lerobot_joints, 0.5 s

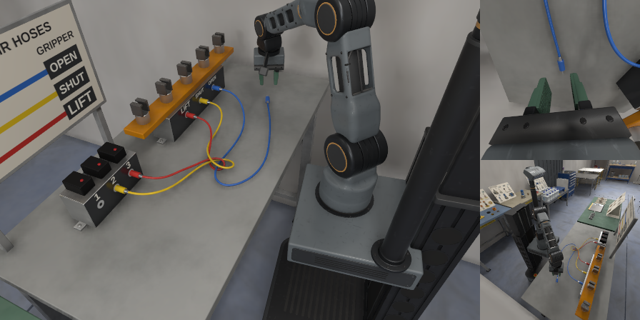R joints 47 15 104 -3 58 29, 355 -329 952, 2 -8 -100, 97 25 0, 35. Torso joints 410. Base. Camera 122 696 1551, 24 -70 -68, -96 -29 -4
{"j1.pos": 47.2, "j2.pos": 14.8, "j3.pos": 103.6, "j4.pos": -2.7, "j5.pos": 57.7, "j6.pos": 29.4, "grip.pos": 38, "t1.pos": 410.1, "forward.pos": 0.0, "left.pos": 0.0, "turn_left.pos": 0.0}

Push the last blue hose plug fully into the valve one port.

{"j1.pos": 46.9, "j2.pos": 18.3, "j3.pos": 107.3, "j4.pos": -3.0, "j5.pos": 50.4, "j6.pos": 30.2, "grip.pos": 38, "t1.pos": 410.1, "forward.pos": 0.2, "left.pos": 0.0, "turn_left.pos": 0.0}
